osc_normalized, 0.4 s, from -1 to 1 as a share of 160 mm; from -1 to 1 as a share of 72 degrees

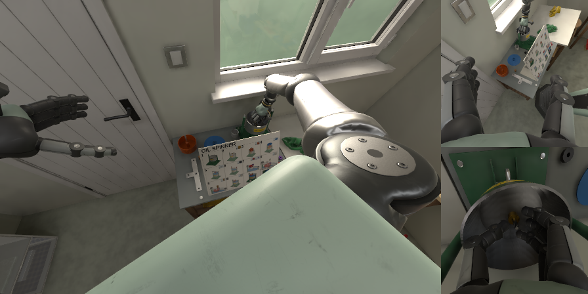R 546 -607 119, 6 15 -99, 32 93 16, 29, tips 0 -19 143, 23 21 146, 0 28 147, -23 8 143. L 458 87 585, 22 -78 -59, -97 -15 -18, 126, tips 0 76 145, 23 -74 147, 0 -74 147, -23 -74 147. Base. Camera 116 -38 842, 46 -30 -84, -54 -84 0

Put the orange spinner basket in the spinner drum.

[-0.093, 0.151, 0.426, -0.070, -0.077, 0.219, 0.42, 0.000, 0.019, 0.004, 0.000, -0.011, 0.001, 0.000, -0.031, -0.002, 0.000, 0.024, 0.008, -0.007, -0.004, 0.003, 0.000, 0.000, 0.000, -1.00, 0.000, 0.000, 0.000, 0.000, 0.000, 0.000, 0.000, 0.000, 0.000, 0.000, 0.000, 0.000, 0.000, 0.000, 0.000]
